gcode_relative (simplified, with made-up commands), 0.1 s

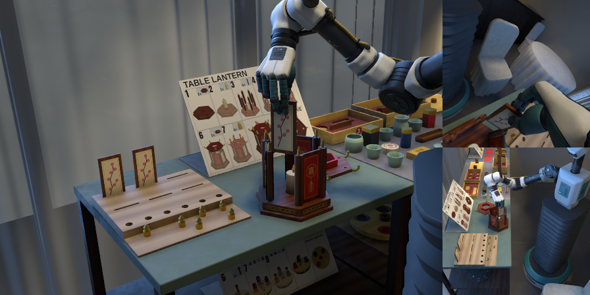R 427 -313 275, -3 3 -100, 12 99 2, 2, tips 15 37 125, 24 54 126, 6 53 126, -9 41 61, -21 40 55. Base. Camera 196 790 611, 31 -88 -36, -95 -31 -5

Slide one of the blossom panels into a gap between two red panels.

G91 G1 X0.0 Y0.0 Z0.0 A0.0 B0.0 C0.0 S0.0
